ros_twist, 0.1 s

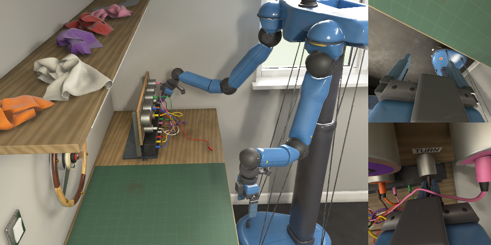R 561 -644 1001, 43 -36 -83, -25 -93 27, 11. L 437 387 982, 0 0 -100, 0 -100 0, 94. Base. Camera 927 1391 1958, -21 -85 -48, -97 26 -3

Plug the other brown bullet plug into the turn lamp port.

right_twist: {linear: {x: 0.047, y: -0.020, z: 0.002}, angular: {x: 0.00, y: 0.03, z: -0.04}}
right_gripper: {position: 0.000}
left_twist: {linear: {x: 0.000, y: 0.000, z: 0.000}, angular: {x: 0.00, y: 0.00, z: 0.00}}
left_gripper: {position: 0.094}
cmd_vel: {linear: {x: 0.000, y: 0.000}, angular: {z: 0.00}}
